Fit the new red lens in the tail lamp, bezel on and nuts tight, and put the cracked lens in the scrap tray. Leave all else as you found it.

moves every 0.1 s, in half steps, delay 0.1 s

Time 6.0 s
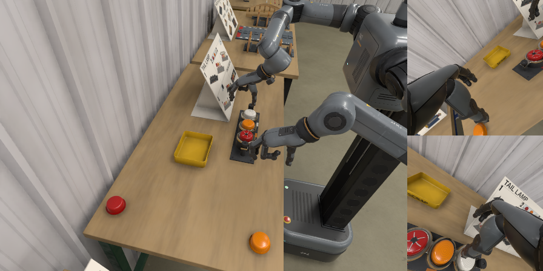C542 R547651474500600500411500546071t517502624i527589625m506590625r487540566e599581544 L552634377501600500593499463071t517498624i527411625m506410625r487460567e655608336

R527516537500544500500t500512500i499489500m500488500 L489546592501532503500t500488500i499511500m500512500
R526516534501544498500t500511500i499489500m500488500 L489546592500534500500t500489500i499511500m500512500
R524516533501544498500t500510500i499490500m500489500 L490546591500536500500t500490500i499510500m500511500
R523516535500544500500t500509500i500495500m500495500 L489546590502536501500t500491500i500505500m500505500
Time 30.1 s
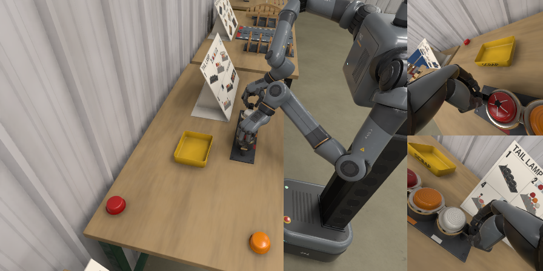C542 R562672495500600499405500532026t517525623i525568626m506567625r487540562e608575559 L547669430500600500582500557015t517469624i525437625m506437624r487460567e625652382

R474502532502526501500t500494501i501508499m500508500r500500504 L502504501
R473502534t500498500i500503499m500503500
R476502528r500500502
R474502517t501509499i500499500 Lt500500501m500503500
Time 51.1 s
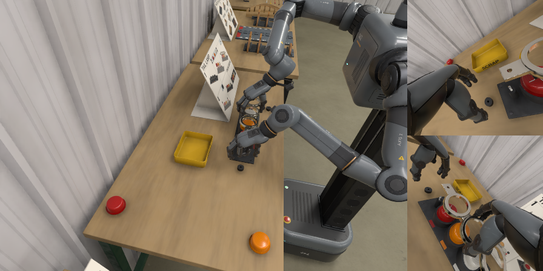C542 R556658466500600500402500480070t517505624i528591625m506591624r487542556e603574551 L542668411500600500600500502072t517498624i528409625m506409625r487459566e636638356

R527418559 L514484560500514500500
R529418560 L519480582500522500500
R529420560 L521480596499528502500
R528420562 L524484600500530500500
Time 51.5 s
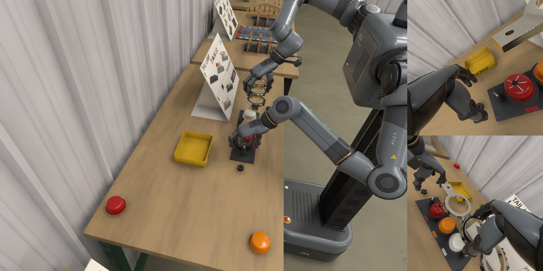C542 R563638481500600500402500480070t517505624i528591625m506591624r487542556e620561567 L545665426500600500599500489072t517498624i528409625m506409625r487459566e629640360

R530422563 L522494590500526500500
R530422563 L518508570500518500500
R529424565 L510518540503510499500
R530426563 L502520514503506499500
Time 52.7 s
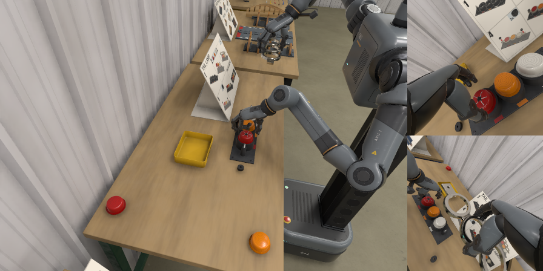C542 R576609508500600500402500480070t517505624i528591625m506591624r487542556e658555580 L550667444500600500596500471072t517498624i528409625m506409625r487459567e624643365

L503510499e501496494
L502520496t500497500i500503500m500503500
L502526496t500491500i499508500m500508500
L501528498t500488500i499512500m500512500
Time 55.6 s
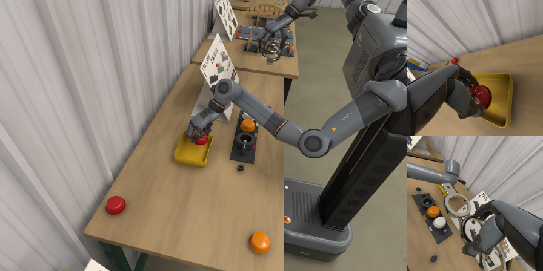C542 R575609508500600500402500480070t517505624i528591625m506591624r486543556e658555580 L499671435501600500586499551045t517486624i526424625m506424625r486457556e593638395

L495510497
hold
L500502500500500500500
hold
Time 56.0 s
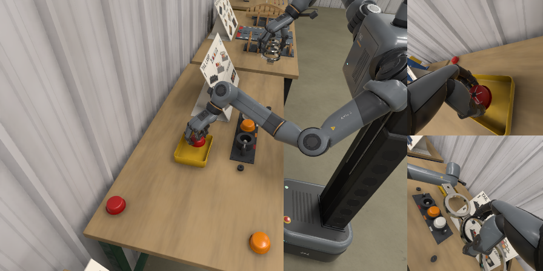C542 R576609508500600500402500480070t517505624i528591625m506591624r486543556e658555580 L498672435500600500586500552045t517486624i526424625m506424625r486457556e593638395

hold
L500514500
L500532500
L500546500
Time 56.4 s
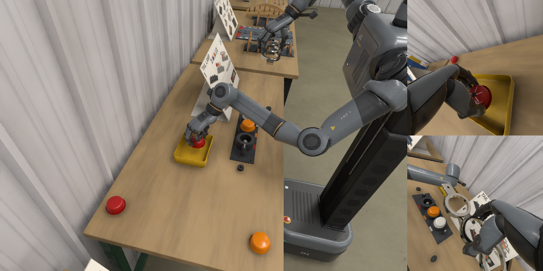C542 R576609508500600500402500480070t517505624i528591625m506591624r486543556e658555580 L498676435500600500586500552045t517486624i526424625m506424625r486457556e593638396

L500550500
L501538498
L501520498t500487498i500506499m500506498
L503516499t500496500i500502500m500502500
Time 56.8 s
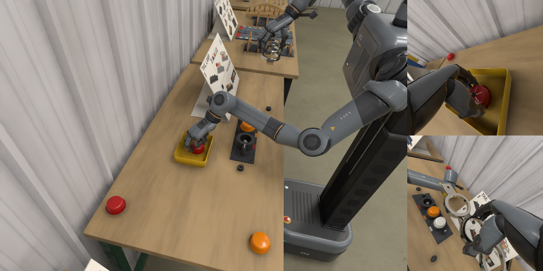C542 R576609508500600500402500480070t517505624i528591625m506591624r486543556e658555580 L498682435499600500586501552045t517486623i526424625m506424624r486457556e594639397

Lt500501500i500499500m500499500
L501516498i500499500m500499500
Lt500502500i500498500m500498500
Lt501501500i500498500m500497501
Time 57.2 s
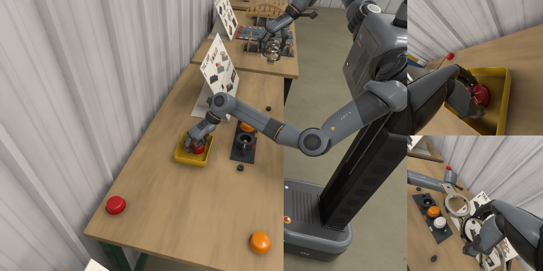C542 R576609508500600500402500480070t517505624i528591625m506591624r486543556e658555580 L498684435499600500586501552049t516489623i526422625m506423624r486457556e595639397

Lt501504500i501494500m500492501r500501502
Lt501509500i501491500m500486501r500501505
Lt500510500m500485501r500503506
Lt500506500m500490500r500502506
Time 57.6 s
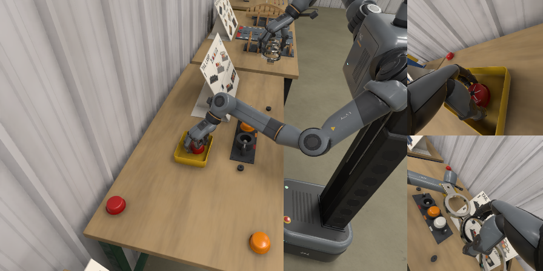C542 R576609508500600500402500480070t517505624i528591625m506591624r486543556e658555580 L498685435500600500586501552067t517496624i527413625m506411625r487459560e595640397

Lt500499500m500500499r500501505
L502498501m500503500r500500504
Lt500497500m500504500
L500488500
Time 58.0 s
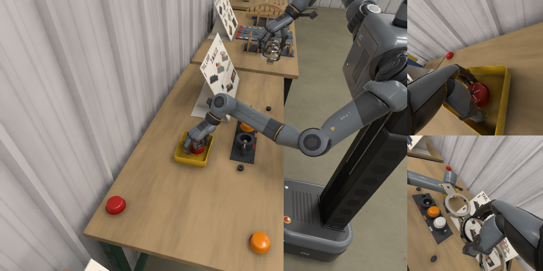C542 R576609508500600500402500480070t517505624i528591625m506591624r486543556e658555580 L498685435500600500586500552067t517495624i527412625m506411624r487460566e595640397

L500472500m500501500
L499458493
L497452483t500501500i500498500m500498500
L493458455t500503500i500497500m500497500r500500501
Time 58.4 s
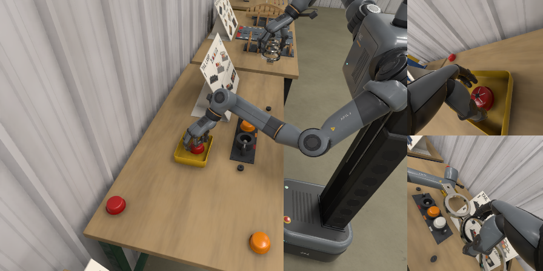C542 R576609508500600500402500480070t517505624i528591625m506591624r486543556e658555580 L498677434500600500586500552066t517495624i527412625m506412624r487460566e594639395

L488470422e503490453
L486482403e507488443
L483486395e508488446
L482490392e511488450
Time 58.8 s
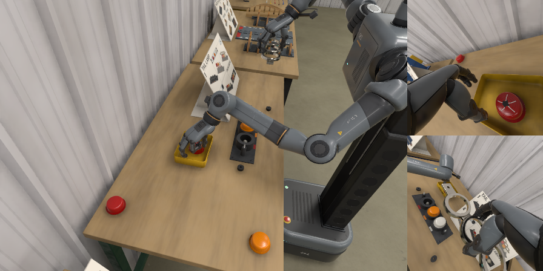C542 R576609508500600500402500480070t517505624i528591625m506591624r486543556e658554580 L494672414500600500586500552071t517497624i528410625m506409624r487460567e595636384

L483490395e510488451
L484494393e510486456
L482494392e508484460
L484498393e506482463
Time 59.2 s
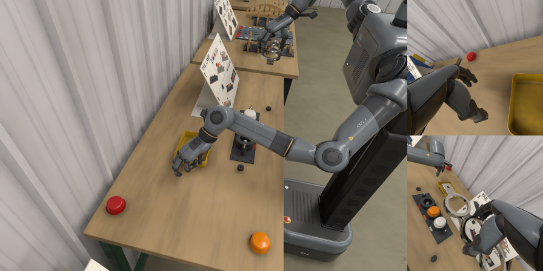C542 R576609508500600500402500480070t517505624i528591625m506591624r486543556e658554580 L490670390500600500586500552071t517497624i528410625m506409624r487460567e597633374

L484500393e505480467
L483502395e501478470
L483504395
L486508407
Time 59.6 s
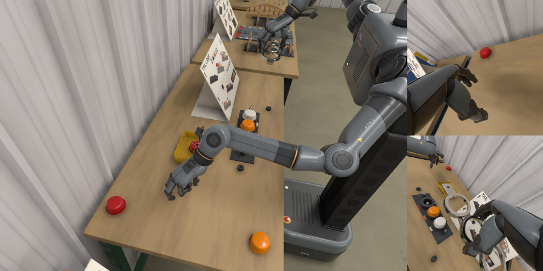C542 R576609508500600500402500480070t517505624i528591625m506591624r486543556e658554580 L486671366500600500586500552071t517497624i528409625m506409624r487460567e598628367

L489512424
L494514448
L496514471
L499510488
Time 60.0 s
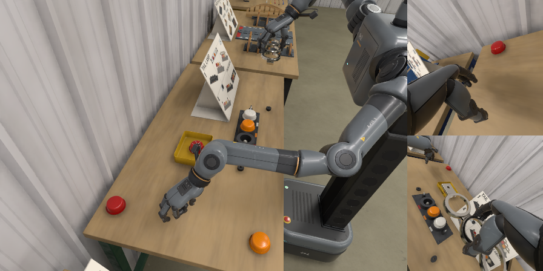C542 R576609508500600500402500480070t517505624i528591625m506591624r486543556e658554580 L485674354500600500586500552071t517497624i528409625m506409624r487460567e596626366

hold
hold
hold
L500500500 B502500500
B511500500
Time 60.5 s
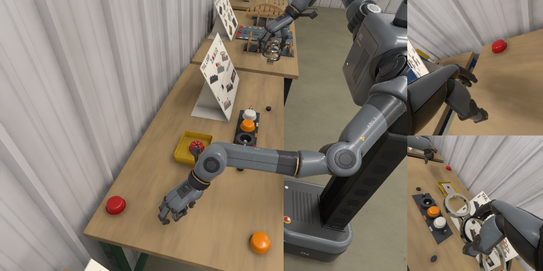C542 R576609508500600500402500480070t517505624i528591625m506591624r486543556e658554580 L485674354500600500586500552071t517497624i528409625m506409624r487460567e597626366

B524500501
R492502503500500500500 B537500500
R488504503 B547500500
B554500500
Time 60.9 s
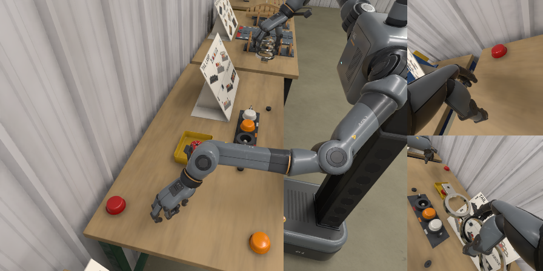C542 R564609511500600500402500480070t517505624i528591625m506591624r486543556e643554584 L473674356499600500585501552071t517497624i528409625m506409624r487460567e582626370

B558500500
B557500500
B552500500
B545500500
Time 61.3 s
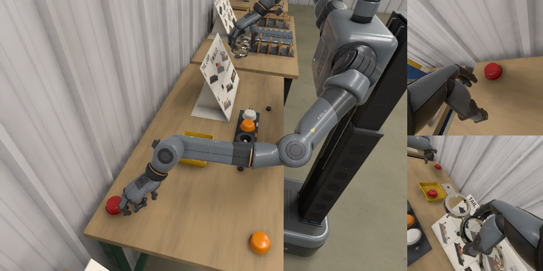C542 R539609517500600500402500480070t517505624i528591625m506591624r486543556e619554590 L448675362500600500585500552071t517497624i528409625m506409624r487460567e558626376

B535500500
B522500500
hold
hold
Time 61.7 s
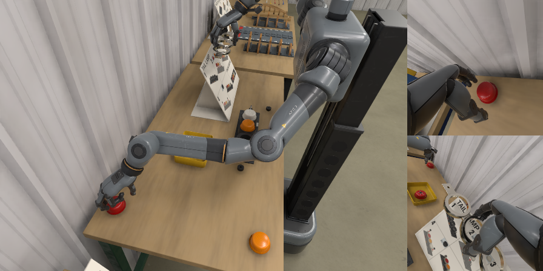C542 R525610520501600500402501480070t517505624i528591625m506591624r486543556e609554592 L434675365500600500585500552071t517497624i528409625m506409624r487460567e547626378

hold
hold
hold
hold
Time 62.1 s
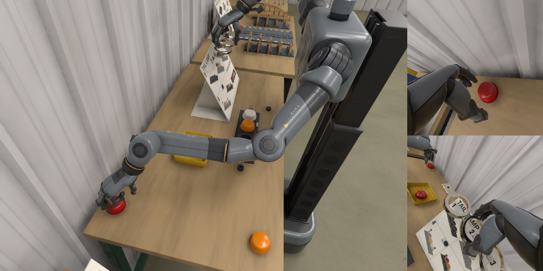C542 R527609520500600500402500480070t517505624i528591625m506591624r486543556e609554592 L436674365500600500585500552071t517497624i528409625m506409624r487460567e548626378

hold
hold
hold
hold
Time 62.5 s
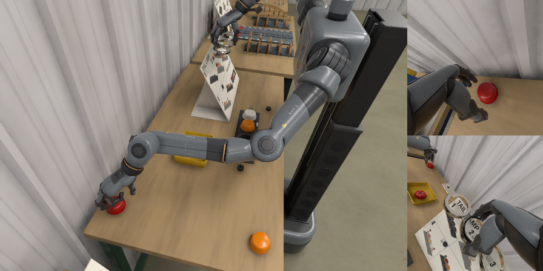C542 R527609520500600500402500480070t517505624i528591625m506591624r486543556e609554592 L436674365500600500585500552071t517497624i528409625m506409624r487460567e548626378

L490502502500496500500
L480504504500492500500
L477506507500490500500
L479510508500490500500
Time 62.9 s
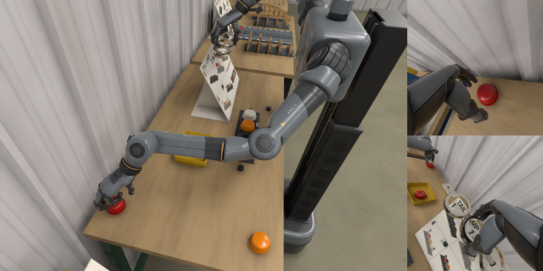C542 R527609520500600500402500480070t517505624i528591625m506591624r486543556e609554592 L433675365500600500583500556071t517497624i528409625m506409624r487460567e544625382

L485514504500492500500
L493518501
L497524501
L500526500t500497500i500503500m500503500
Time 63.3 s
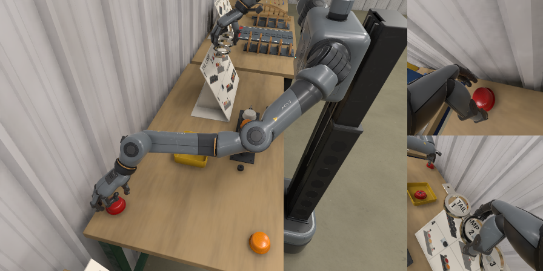C542 R527609520500600500402500480070t517505624i528591625m506591624r486543556e609554592 L430678366500600500581500559071t517497624i528409625m506409624r487460567e541624385

L500522500t500491500i499509500m500508500
L500518500t500488500i499512500m500512500
L500512500t500488500i499512500m500512500
L502506501t500489500i499511500m500512500
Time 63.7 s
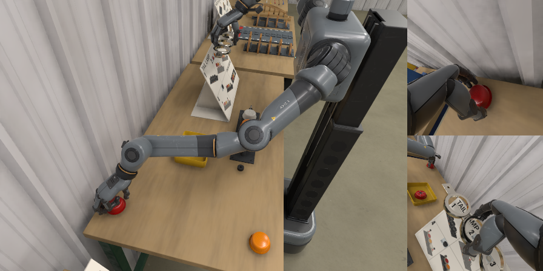C542 R527609520500600500402500480070t517505624i528591625m506591624r486543556e609554592 L430683366500600500581500559053t517488624i527419625m506418624r487460567e540625387

Lt500496500i500501500m500505500
L501502498t500498500i500501500m500500499
Lt501492499i500503499m500502499r500499498
L500502500t501485498i499507499m500505498r500500497
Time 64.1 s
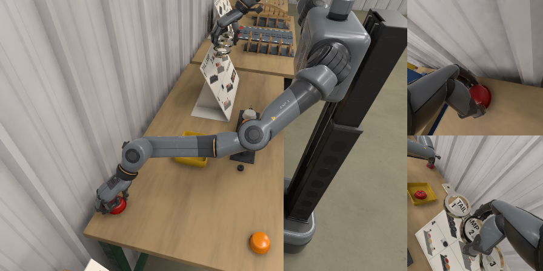C542 R527609520500600500402500480070t517505624i528591625m506591624r486543556e609554592 L430684366500600500581500559048t517487624i526422625m506422624r487460567e540625387

Lt501485498m500507499
Lt501484498i499510499m500509499r500500497
L500498500r500500497
L504488502r500500497
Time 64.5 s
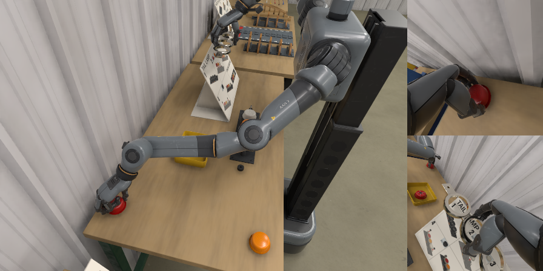C542 R527609520500600500402500480070t517505624i528591625m506591624r486543556e609554592 L430684366500600500581500559045t517485624i526423625m506423625r487460563e540625387

L507476508500502500500m500508498r500500497
L525468532500506500500
L545466555500512500500r500499497
L560468570500518500500
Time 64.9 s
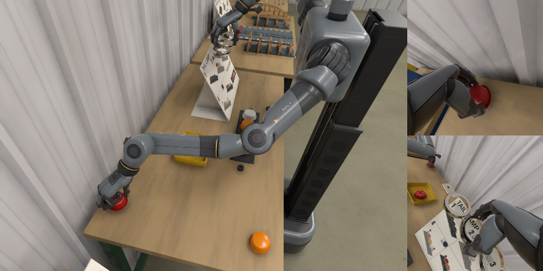C542 R526609520500600500402500480070t517505624i528591625m506591624r486543556e609554592 L434679371500600500583500556045t516485624i526423625m506423625r487460560e547629382

L565472577500520500500
L563478581501522498500r500499498e553520472
L563480583501526498500e548514474
L565482582501528498500e545512479
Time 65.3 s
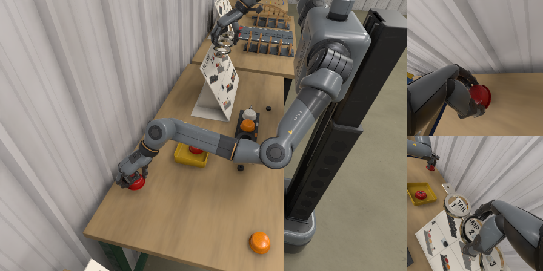C542 R527609520500600500402500480070t517505624i528591625m506591624r486543556e609555592 L448673389499600500590501543045t516486624i526423625m506424625r487458557e560634376

L567482583501530498500
L566484584501530498500
L566486584501530498500
L566486584501530498500
